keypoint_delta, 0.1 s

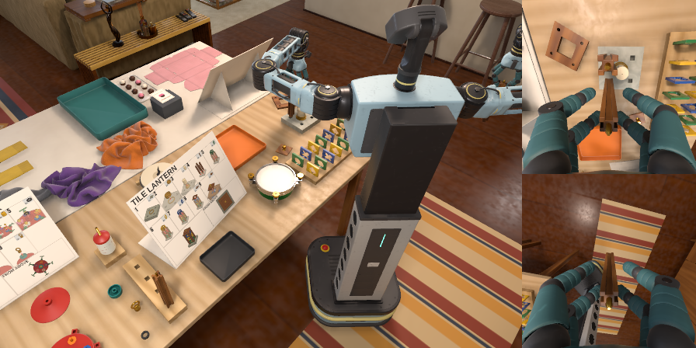R 986 854 1319, 1 100 0, 86 0 -51, 36, tips 19 -26 131, 19 26 131, -19 16 130, -19 -15 130. L 150 943 1474, 0 100 0, 70 0 -72, 35, tips 19 26 131, 19 -26 131, -19 -16 130, -19 15 130. Base. Camera 1157, -1 72 69, 100 1 0

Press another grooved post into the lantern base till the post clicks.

R500500500496499502504500498t500500500i500500500m500484493r500516493 L500507499496500505503500498t500500500i500500500m500516493r500484493 B500500500
